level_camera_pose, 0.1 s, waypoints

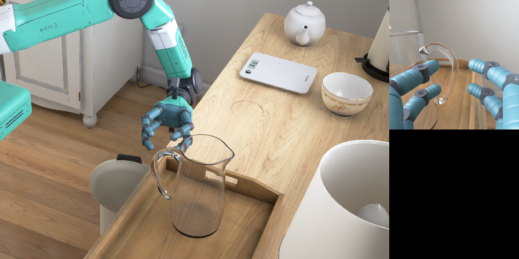R 1 839 1076, -19 0 -98, -98 2 19, 36, tips 19 -26 147, 18 26 146, -18 26 147, -18 -26 147. Camera 1773, 5 60 80, 100 -9 0
R500710519481500402402502519036t500500500i500500500m500500500r500500500

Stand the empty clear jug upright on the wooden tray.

R503695530481500402402502519037m500500499r500499500
